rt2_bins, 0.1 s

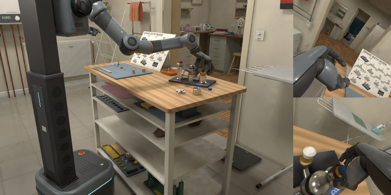R 538 -660 930, -1 1 -100, 67 -74 -1, 50, tips 16 14 124, 27 80 125, 6 80 125, -13 40 67. L 587 358 1109, 19 -91 -38, -98 -21 0, 19, tips 17 -22 124, 26 -71 125, 6 -44 75, -13 -40 67. Base. Camera -808 -1313 1288, 73 60 -34, 63 -78 -1

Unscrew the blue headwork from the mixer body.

0 128 128 128 128 128 128 146 128 129 128 128 127 128 128 126 128 128 128 128 128 128 128 128 128 128 204 128 128 128 128 128 128 128 128 128 128 128 128 128 128 128
